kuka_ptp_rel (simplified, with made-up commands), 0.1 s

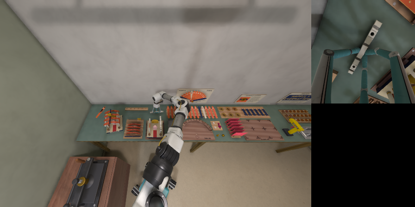R joints 31 84 -60 64 -81 62 32, 371 -689 14, 0 0 -100, -55 84 0, 10, tips 0 -16 199, 6 8 197, -5 8 197. Torso joints 433. Base. Head -59 53. Camera 18 -78 1150, 31 -51 -80, -86 -51 0

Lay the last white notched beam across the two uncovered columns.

PTP_REL {A1 0.05, A2 0.01, A3 0.04, A4 -0.01, A5 -0.03, A6 0.08, A7 -0.01}
GRIP(0.0)
SET_index({index_x 1.0, index_y -0.3, index_z 0.7})
SET_middle({middle_x -0.9, middle_y -1.0, middle_z 0.3})
